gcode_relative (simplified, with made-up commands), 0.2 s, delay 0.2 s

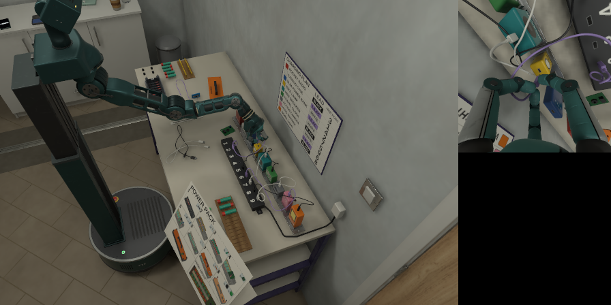R 727 -195 121, 29 -4 -96, -46 87 -18, 5, tips 0 -7 136, 14 8 153, -9 5 137. Base. Camera 221 -1145 1298, 22 60 -77, 94 -34 1

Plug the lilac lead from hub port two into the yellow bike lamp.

G91 G1 X0.0 Y0.0 Z0.0 A0.0 B0.0 C0.0 S0.0
